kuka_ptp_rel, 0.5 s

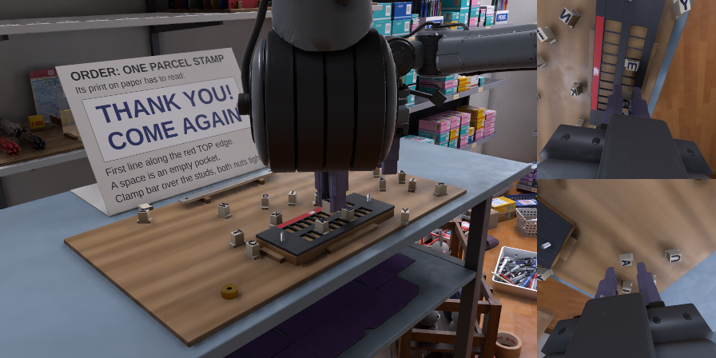R joints -23 -2 10 112 -57 -87 -1, 265 -232 861, 0 0 -100, 74 -67 0, 32. L joints -14 14 -45 111 -22 -84 -23, 210 5 876, 4 -11 -99, -100 2 -5, 15. Torso joints 594. Base. Camera -245 574 1177, 68 -65 -34, -70 -72 -3

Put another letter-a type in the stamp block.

R: PTP_REL {A1 1.01, A2 9.63, A3 -8.05, A4 -5.37, A5 3.57, A6 7.37, A7 9.03}
L: PTP_REL {A1 1.85, A2 1.31, A3 -2.13, A4 -3.88, A5 1.16, A6 3.90, A7 1.12}
L: GRIP(0.2)
SET_torso({t1 1.1})
